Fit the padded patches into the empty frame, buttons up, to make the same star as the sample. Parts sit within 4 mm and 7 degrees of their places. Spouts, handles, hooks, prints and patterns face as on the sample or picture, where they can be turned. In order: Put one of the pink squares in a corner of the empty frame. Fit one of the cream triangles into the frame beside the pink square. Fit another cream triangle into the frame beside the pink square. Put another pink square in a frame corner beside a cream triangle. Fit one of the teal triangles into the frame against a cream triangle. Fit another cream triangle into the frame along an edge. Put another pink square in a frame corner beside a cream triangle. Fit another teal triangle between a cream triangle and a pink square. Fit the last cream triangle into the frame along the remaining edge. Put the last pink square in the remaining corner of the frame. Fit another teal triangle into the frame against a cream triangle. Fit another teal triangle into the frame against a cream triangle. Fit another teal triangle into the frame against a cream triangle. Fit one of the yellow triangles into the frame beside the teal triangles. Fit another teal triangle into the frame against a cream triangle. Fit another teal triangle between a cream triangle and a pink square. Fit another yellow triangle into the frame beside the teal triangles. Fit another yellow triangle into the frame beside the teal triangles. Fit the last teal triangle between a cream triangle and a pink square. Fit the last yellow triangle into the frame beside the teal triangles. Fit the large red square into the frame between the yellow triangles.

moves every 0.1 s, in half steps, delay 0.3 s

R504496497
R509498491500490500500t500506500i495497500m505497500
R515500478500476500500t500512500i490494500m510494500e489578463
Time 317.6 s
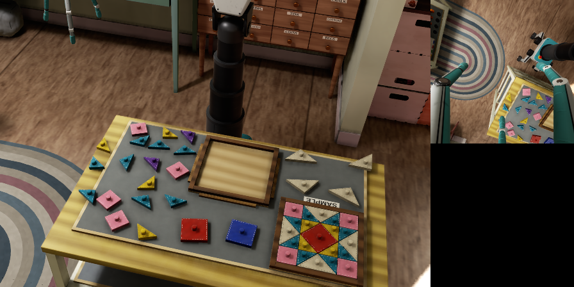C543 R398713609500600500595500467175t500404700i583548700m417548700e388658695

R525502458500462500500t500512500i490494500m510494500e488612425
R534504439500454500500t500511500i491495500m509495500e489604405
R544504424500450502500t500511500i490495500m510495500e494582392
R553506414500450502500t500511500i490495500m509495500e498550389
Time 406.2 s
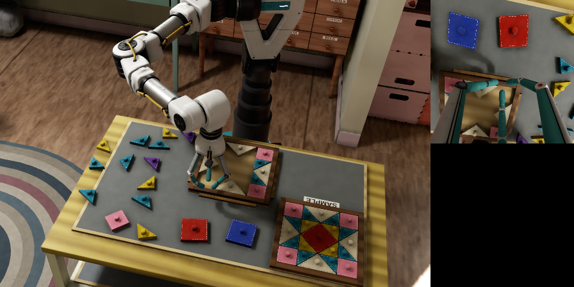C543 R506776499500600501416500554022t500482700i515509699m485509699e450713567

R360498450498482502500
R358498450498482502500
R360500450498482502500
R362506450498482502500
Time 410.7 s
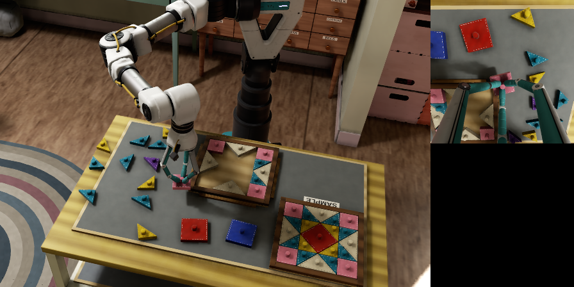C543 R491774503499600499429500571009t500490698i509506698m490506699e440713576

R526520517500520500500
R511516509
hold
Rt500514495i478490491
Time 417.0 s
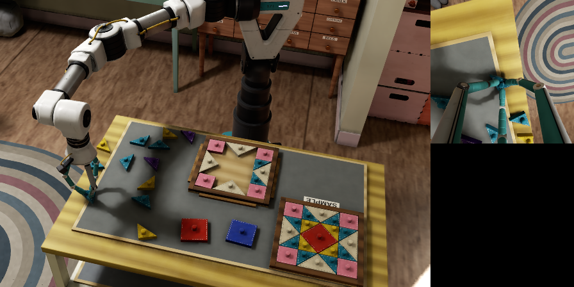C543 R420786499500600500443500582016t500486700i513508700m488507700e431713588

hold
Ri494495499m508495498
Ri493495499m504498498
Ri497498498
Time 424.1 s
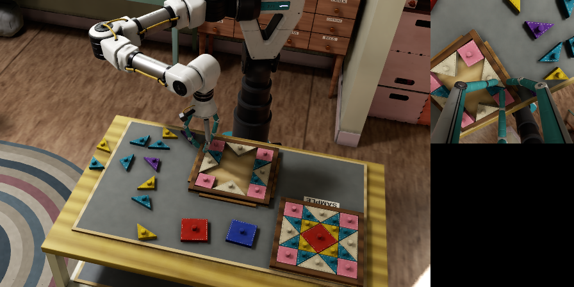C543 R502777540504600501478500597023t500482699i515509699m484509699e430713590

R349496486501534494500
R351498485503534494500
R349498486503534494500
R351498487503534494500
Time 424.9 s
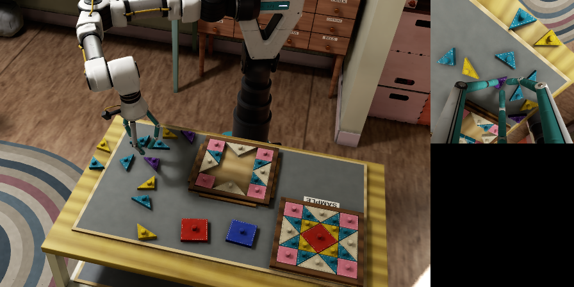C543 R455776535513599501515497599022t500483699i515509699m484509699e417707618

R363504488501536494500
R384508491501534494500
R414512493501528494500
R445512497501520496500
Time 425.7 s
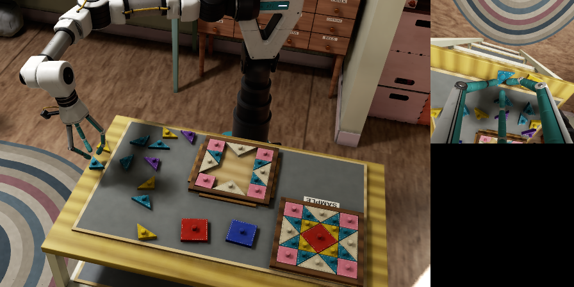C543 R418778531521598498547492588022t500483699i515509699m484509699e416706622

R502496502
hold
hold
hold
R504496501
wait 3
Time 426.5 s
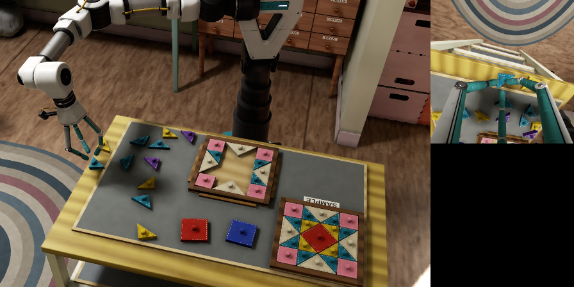C543 R417779530521598498548492588022t500483699i515509699m484509699e416706621

R506516501500502502500
R510534501502502502500
R514546500502502502500
R512542500
R510532501
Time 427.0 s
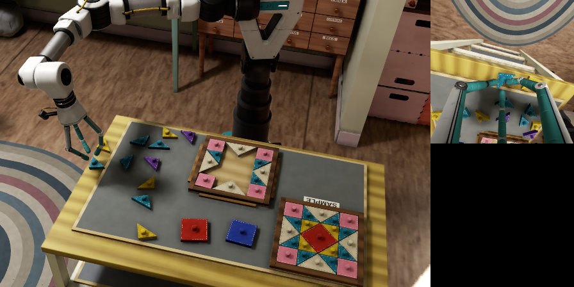C543 R417779530521598498548492588022t500483699i515509699m484509699e416706621

R506520503
hold
hold
hold
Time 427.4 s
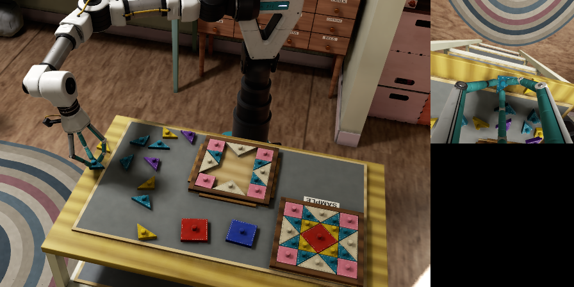C543 R418786530520598499549491587022t500483699i515509699m484509699e416707620

hold
R502498502
hold
R502500502i500500501
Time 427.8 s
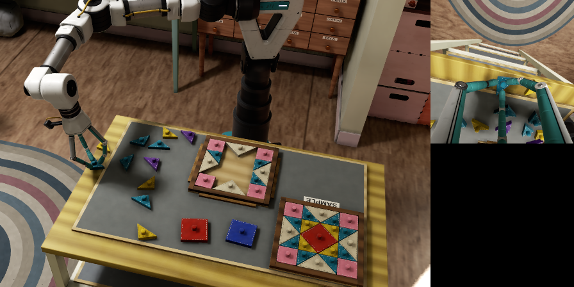C543 R419788530520598498549491587022t500483699i515508699m484509699e416707620

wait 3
Rt500502500i497498500m502499500
Rt500505500i495497500m504498500
Ri495497500m504498500
Rt500505500i495497500m504498500
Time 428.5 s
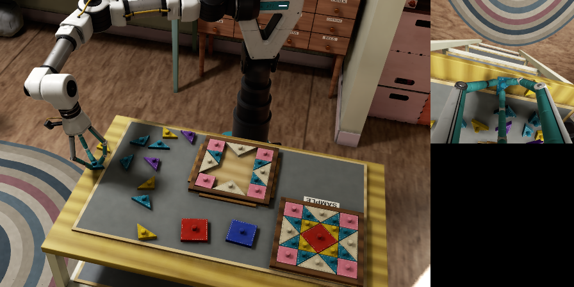C543 R419788530520598498549491587022t500483699i514508700m484509699e417707620

Rt500505500i495496500m505497500
Rt500505500i494496499
Rt500506500i493496499m506497500
Rt500507499i493495498m506497499
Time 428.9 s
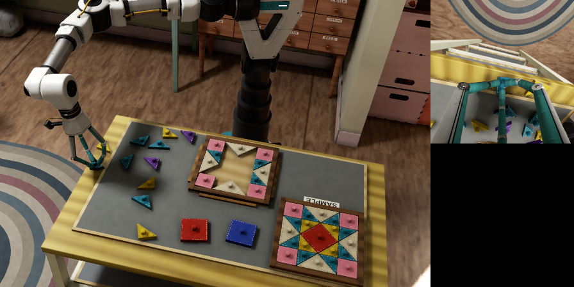C543 R419788530520598498549491587012t500488700i510507701m488507700e417707620

Rt500507499i497497499m507496499
Rt500503499m508496498
Rt500504499i496496498m505498498
Rt500509496i488492495m511494495
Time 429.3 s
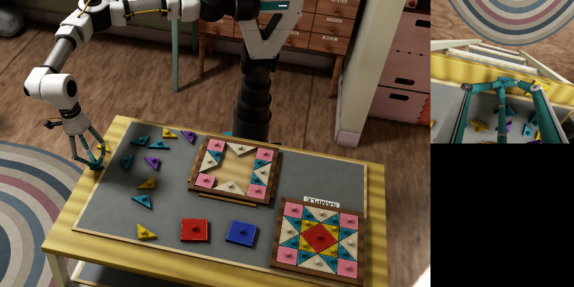C543 R419788530520598498549491587008t500491701i509507701m490505701e417707620

Rt500514494i482488492m517491492
Rt500517493i479486490m521488490
R502496502
R502488502m520489491
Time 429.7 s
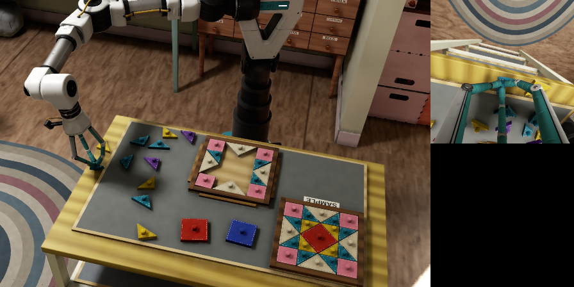C543 R419788530520598498549491587006t500493700i508507701m491505701e417707620

R504476503500498500500
R515454504498488502500
R533438506499474504500
R570430507497464504500
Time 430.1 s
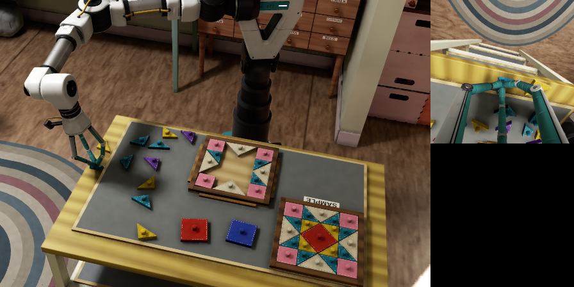C543 R419787530520598498549491587004t500494699i506507700m492505700e417707620

R604436508497460506500
R633452511497458504500
R645468513497458506500
R651482514497456504500
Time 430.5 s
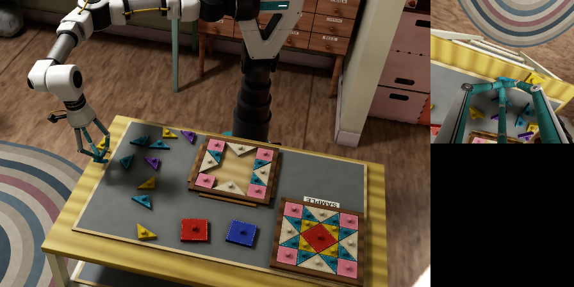C543 R425779531518598500537493593004t500494699i506507700m492505700e416706621

R653492514497456504500
R655496516497456504500e509508459
R653498516497458504500
R653496514497458504500
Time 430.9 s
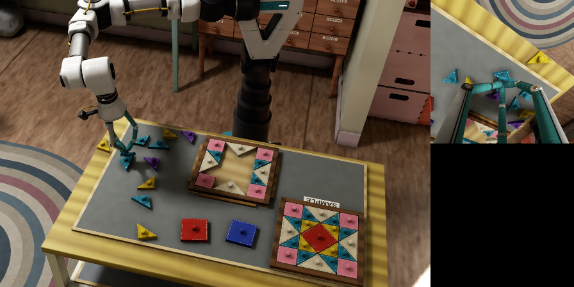C543 R449774533514599502512497599004t500494699i506507700m492505700e417707618

R653496516497458504500
R653498516497458504500
R653496514497458504500
R653496516497458504500
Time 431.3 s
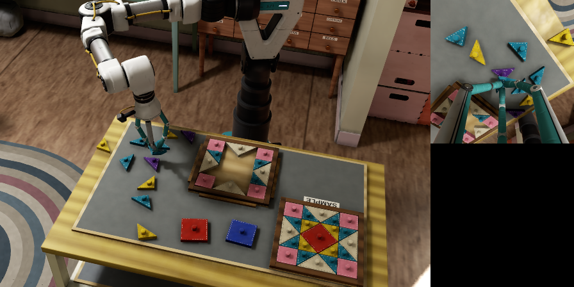C543 R470774535511599503491498600004t500494699i506507700m492505700e419708612

R653496514497456504500e554518402
R655498516497456504500e561516399
R653498516497458504500
R653498516497458504500
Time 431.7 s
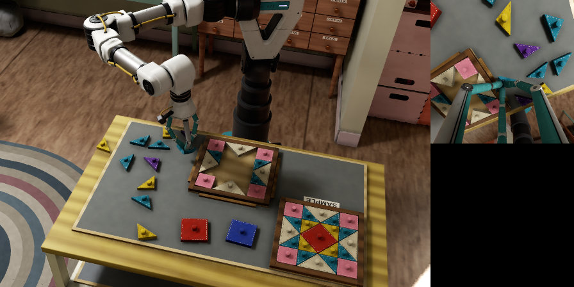C543 R494774537508600503469500595004t500494699i506507700m492505700e425711598

R653500516497458504500
R649506515495458505500
R643512515495458505500
R615520513495458505500
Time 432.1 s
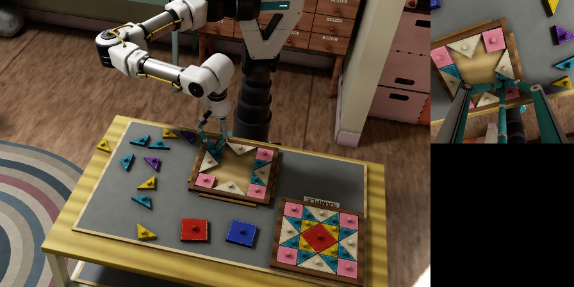C543 R518774539504600503447500585004t500494699i506507700m492505700e436714581

R584524511497458504500
R549524508496468503500
R523520505
R508512503
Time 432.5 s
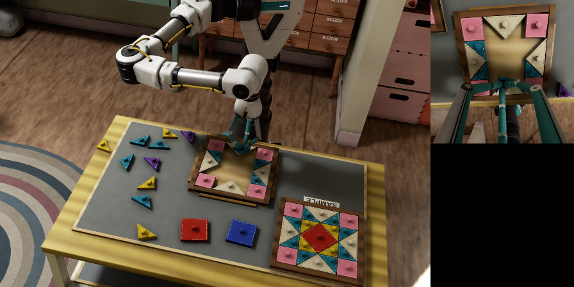C543 R539777541501600501429500571004t500494699i506507700m492505700e453717565

hold
hold
hold
hold
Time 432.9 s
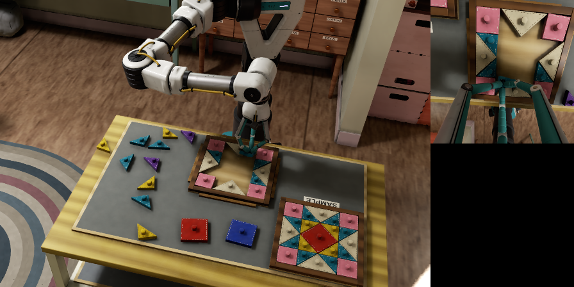C543 R543780541500600499422500562004t500494699i506507700m492505700e458719562

R503506504500494500500
R503516506500490502500
R503522508
R505520507
R509512509500498500500
R512506513
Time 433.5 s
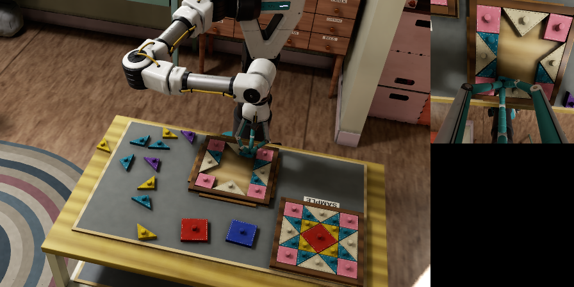C543 R543781541500600500420500560004t500494699i506507700m492505700e458719562

R512504513
Re500496500
hold
hold
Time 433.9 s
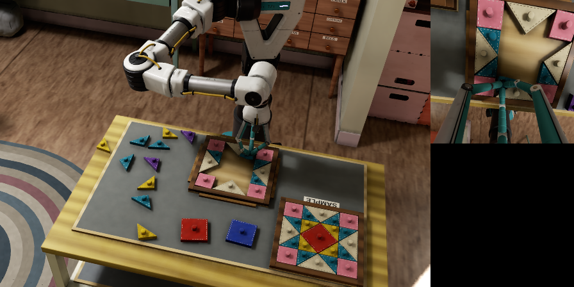C543 R544784542499600500419500559004t500494699i506507700m492505700e458721562

R503500504
R503500504
hold
hold
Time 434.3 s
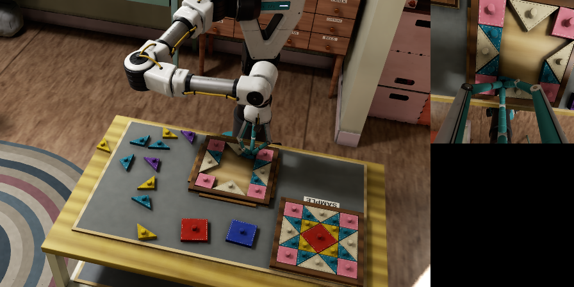C543 R544784543499600500419500559003t500494699i506507700m492505700e459720562

Rt500512495i484488492m517490492
Rt500503498i494493496m508495496
Rt500493500i505500499m497502499
Rt500490501i508502500m493504500
Rt500490501i508504500m493505500
Ri506503500
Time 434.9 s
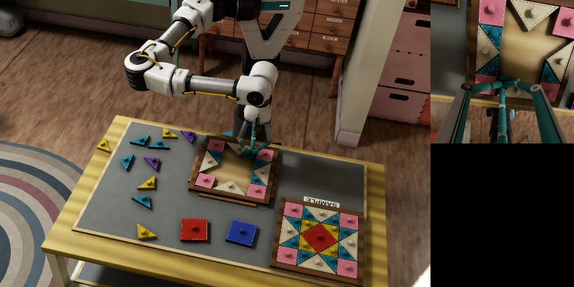C543 R545784543499600500419500559004t500493699i507506700m492504700e459720562

Rt500499500i504503500m499501500
hold
R502492502i499500500
R502482502i498499500
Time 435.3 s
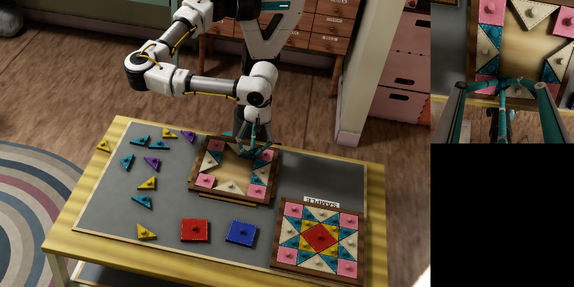C543 R545784543499600500419500559024t500481700i516509699m485509700e459720562

R502468502
R500458502i498499500
R502456502
R502462502
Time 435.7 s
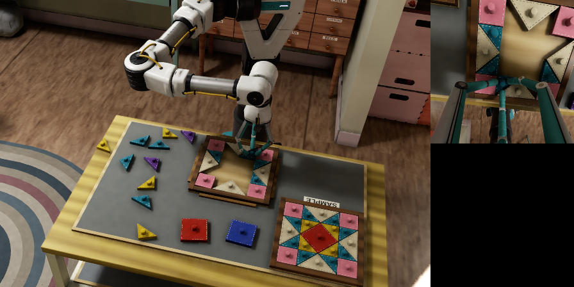C543 R545784543499600500419500559023t500482700i517510699m485509700e459720562

R502472502
hold
hold
hold
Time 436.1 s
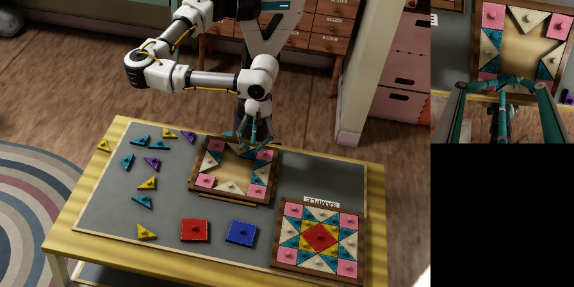C543 R545778543500600500419500559022t500482700i515509699m485509700e459717561

hold
R482496504500494500500
R459496507500490500500
R423496512500484500500
R395496518500484500500
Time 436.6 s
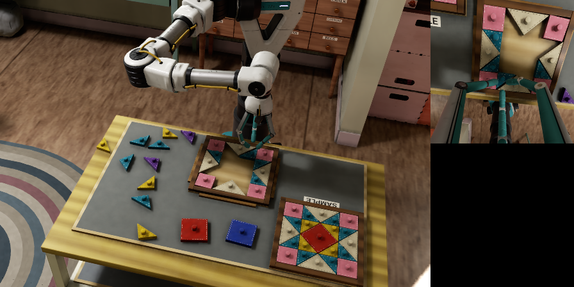C543 R545776543499600500419500559022t500482700i515508699m485509700e459716561

R376496520500482500500
R366496522500482500500
R362498522500482500500
R362498522500482500500
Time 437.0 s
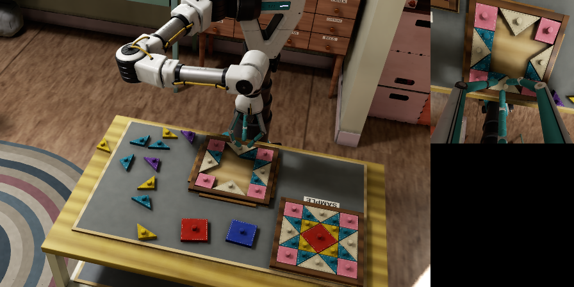C543 R535776544500600500415500553022t500482700i515508699m485509700e451716567

R361498520500482502500
R361498520500482502500
R362498522500482502500
R362500522500482500500
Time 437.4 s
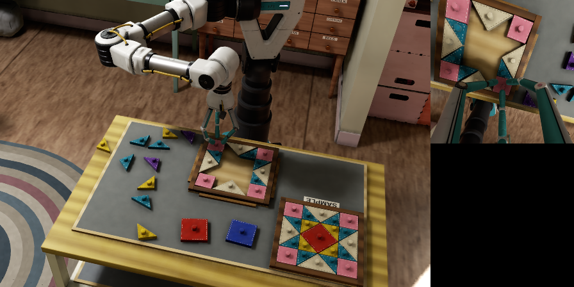C543 R511776547500600499410501543022t500482700i515508699m485509700e430713589

R364506522500482500500
R366516522500482500500
R383530517500482502500
R407542514500484502500
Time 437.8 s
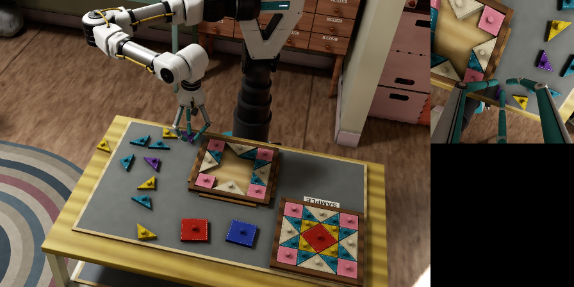C543 R491776550500600500406500535022t500482700i515508699m485509700e422710605

R443544510500486502500
R473540506500488502500
R490528503
R500518502
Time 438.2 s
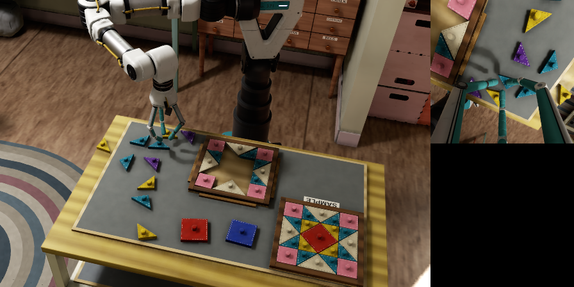C543 R470781553500600500403500525022t500482700i515509699m485509700e416705624

hold
R502502502
hold
hold
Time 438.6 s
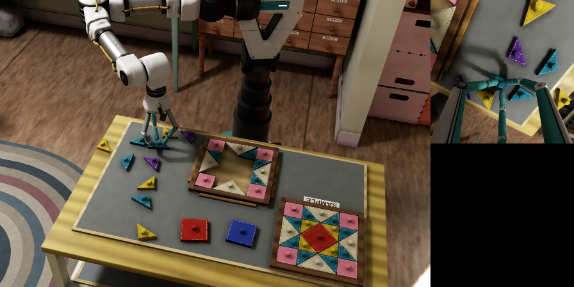C543 R468786553500600500402500521022t500482700i515509699m485509700e416705625

Rt500505500i496498500m504497500
hold
Rt500506500i496498500m505497500
Rt500506500i496497500m505497500
